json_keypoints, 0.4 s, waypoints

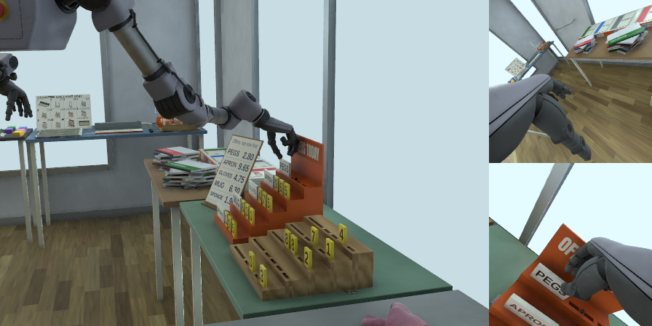R 586 -569 233, 10 -19 -98, 53 -82 21, 20, tips 15 29 125, 22 64 125, 5 65 125, -11 40 65, -27 38 59. L 593 425 346, 0 0 -100, -100 0 0, 96, tips 15 12 123, 26 -105 124, 5 -106 125, -16 -106 122, -40 -102 103. Base. Camera -1168 -868 547, 95 24 -19, 24 -97 -2
{"right": {"points": [574.6, -546.9, 350.2, 575.6, -552.8, 228.7, 597.1, -586.0, 237.2], "thumb": [14.8, 29.0, 124.7], "index": [22.0, 64.3, 125.4], "middle": [5.0, 64.6, 125.0], "ring": [-11.3, 39.8, 64.8], "little": [-27.1, 37.7, 58.6]}, "left": {"points": [593.2, 424.8, 466.2, 535.2, 424.7, 346.2, 651.2, 424.7, 346.3], "thumb": [15.0, 12.0, 123.1], "index": [25.9, -105.4, 124.4], "middle": [5.0, -106.2, 125.3], "ring": [-16.1, -106.3, 121.7], "little": [-39.7, -102.0, 103.2]}, "base": [0.0, 0.0, 0.000]}

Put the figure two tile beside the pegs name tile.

{"right": {"points": [435.3, -580.3, 321.4, 427.6, -592.4, 200.5, 449.2, -625.5, 209.3], "thumb": [14.8, 29.1, 124.7], "index": [22.5, 64.1, 125.4], "middle": [5.0, 64.0, 125.1], "ring": [-11.4, 40.2, 66.1], "little": [-27.1, 37.7, 59.0]}, "left": {"points": [592.6, 424.6, 465.9, 534.7, 424.6, 345.9, 650.7, 424.6, 346.0]}, "base": [0.2, 0.1, 0.000]}
